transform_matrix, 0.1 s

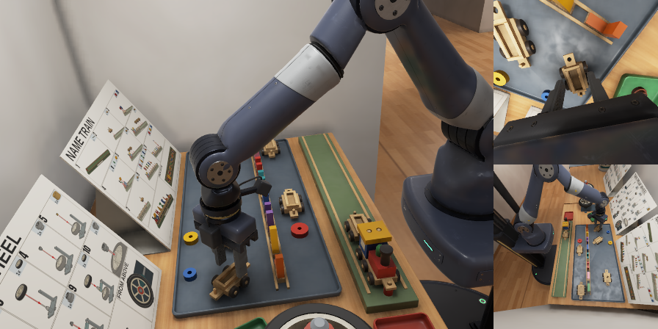R 566 116 58, 1 0 -100, -71 71 -1, 42. Base. Camera 518 661 601, -1 -85 -52, -99 7 -10
matrix: -0.707 -0.707 0.010 0.566 -0.708 0.707 -0.002 0.116 -0.006 -0.008 -1.000 0.058; gripper: 0.042
base: 0.000 0.000 0.000

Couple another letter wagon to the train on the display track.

matrix: -0.707 -0.707 0.009 0.567 -0.707 0.707 -0.002 0.115 -0.005 -0.008 -1.000 0.047
